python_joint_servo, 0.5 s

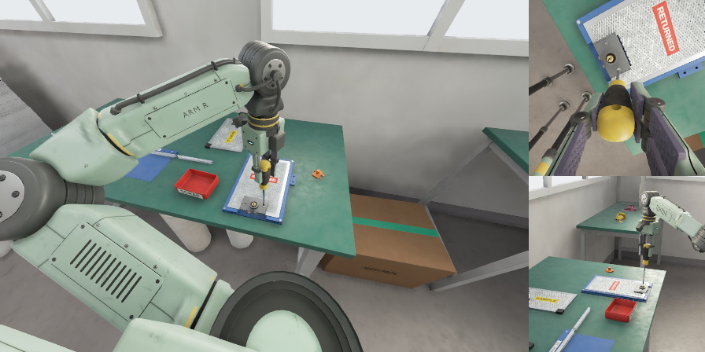R joints -83 107 61 123 -121 -103 68, 553 95 193, 0 0 -100, 90 -44 0, 31. Torso joints 560. Base. Head 13 47. Camera 234 18 530, 67 16 -73, 23 -97 0
arm.servo_j([-1.446, 1.868, 1.072, 2.145, -2.105, -1.798, 1.191])
arm.gripper.move(0.031)
torso.move(0.560)
base.move(0.000, 0.000, 0.000)
head.move(0.231, 0.818)

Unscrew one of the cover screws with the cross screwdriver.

arm.servo_j([-1.460, 1.872, 1.076, 2.142, -2.107, -1.795, 1.919])
arm.gripper.move(0.022)
